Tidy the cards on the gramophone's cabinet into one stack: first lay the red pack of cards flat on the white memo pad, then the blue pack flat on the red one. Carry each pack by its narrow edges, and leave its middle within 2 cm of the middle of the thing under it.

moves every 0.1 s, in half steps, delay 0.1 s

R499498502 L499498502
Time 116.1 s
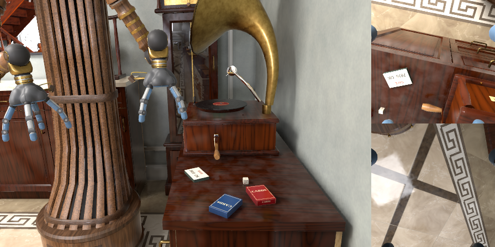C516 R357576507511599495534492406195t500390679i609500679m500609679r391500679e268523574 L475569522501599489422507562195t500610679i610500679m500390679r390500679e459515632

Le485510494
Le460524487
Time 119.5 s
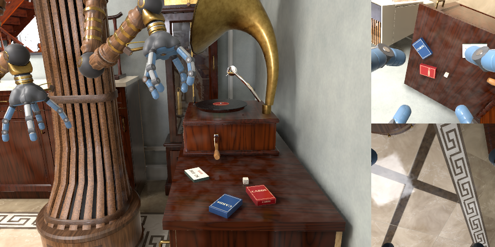C516 R357576507511599495534492406195t500390679i609500679m500609679r391500679e268523574 L491535473522592467418536545110t500569678i560500678m500440678r439500678e400520555

L595478459496504502500i509500501
L597478460496504502500
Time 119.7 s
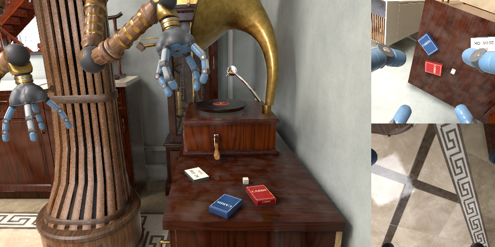C516 R357576507511599495534492406195t500390679i609500679m500609679r391500679e268524575 L504532467519592466418534546114t500568679i566500679m500434679r434500679e409511539

L595478462498504503500r498500500
L594478461499504504500e576430434
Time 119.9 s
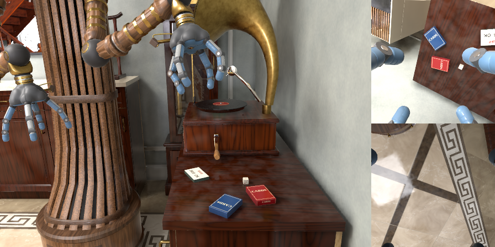C516 R357576507511599495534492406195t500390679i609500679m500609679r391500679e268524575 L512530464517592465418533547116t500568679i567500679m500433679r433500679e413508535

L595476462499504504500
L595474462497506505500
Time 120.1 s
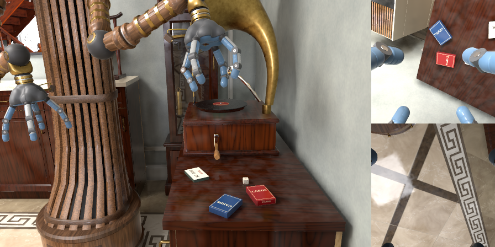C516 R357576507511599495534492406195t500390679i609500679m500609679r391500679e268524575 L522528459514593465418530549116t500568679i567500679m500432679r433500679e421500528

L594476464498506506500
L587476466499506504500
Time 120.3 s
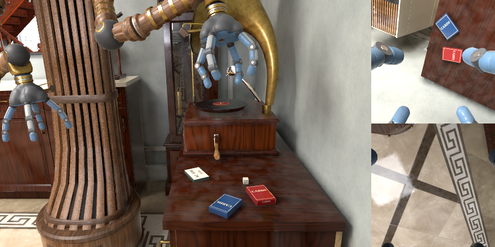C516 R357576507511599495534492406195t500390679i609500679m500609679r391500679e268523575 L532526454511593465419528551116t500568679i568500679m500432679r433500679e431492523

L577476471499504502500
L559480478499504502500
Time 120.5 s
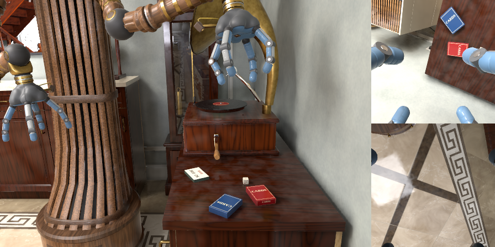C516 R357576507511599495534492406195t500390679i609500679m500609679r391500679e268524575 L544523450507594466419526553116t500568679i568500679m500432679r433500679e447479519

L543486484
L522492493497502500500
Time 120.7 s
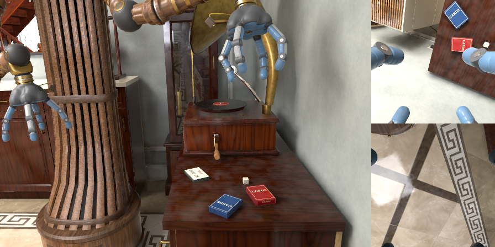C516 R357576507511599495534492406195t500390679i609500679m500609679r391500679e268524575 L548522448506594466419525554116t500568679i568500679m500432679r433500679e450476518

L506496499
hold
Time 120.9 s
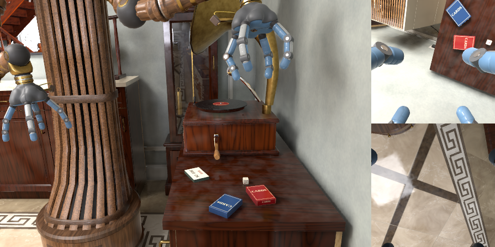C516 R357576507511599495534492406195t500390679i609500679m500609679r391500679e268524575 L550521447506594465420525554116t500568679i568500679m500432679r433500679e454473518

hold
hold
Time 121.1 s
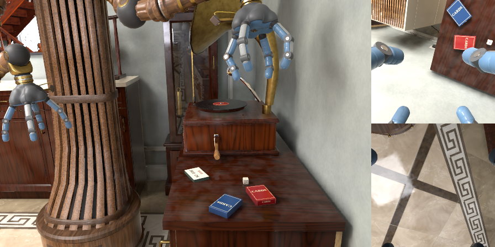C516 R357576507511599495534492406195t500390679i609500679m500609679r391500679e268524575 L550521447506593465420525554116t500568679i568500679m500432679r433500679e454473519

hold
L497496505
hold
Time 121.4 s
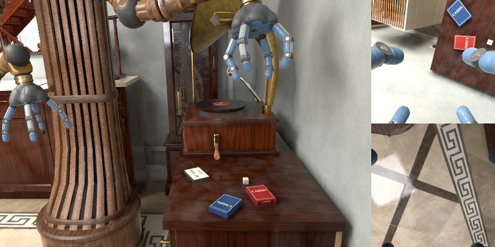C516 R357576507511599495534492406195t500390679i609500679m500609679r391500679e268523575 L550521447506593465420526554116t500568679i568500679m500432679r433500679e454473519

hold
hold
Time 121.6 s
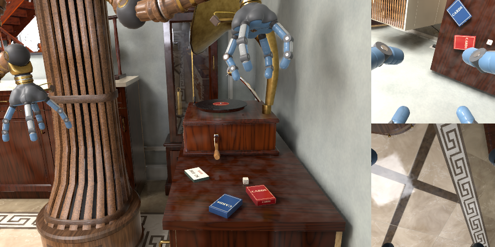C516 R357576507511599495534492406195t500390679i609500679m500609679r391500679e268523575 L550521447506593465420526554116t500568679i568500679m500432679r433500679e454474519

L498498503
R498504503e502504494 L498504503e502500497
R498512503e502512494 L498512503e502508497
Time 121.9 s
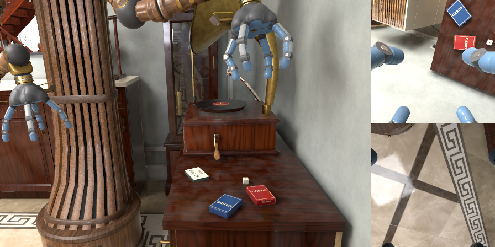C516 R357576507511599495534492406195t500390679i609500679m500609679r391500679e268524575 L550522447506593465420526554116t500568679i568500679m500432679r433500679e453474518

R499522502e500522493 L496518502e504518498
R499528502e500528493 L496526502e504526498
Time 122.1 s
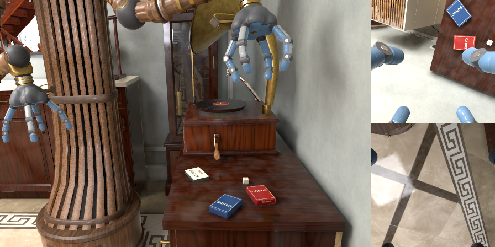C516 R357578507511599495534492406195t500390679i609500679m500609679r391500679e268526575 L550524447506593465420526554116t500568679i568500679m500432679r433500679e453476518

R498536503e501536496 L498534503e504534501
R496542502e501540496 L498540503e504538501
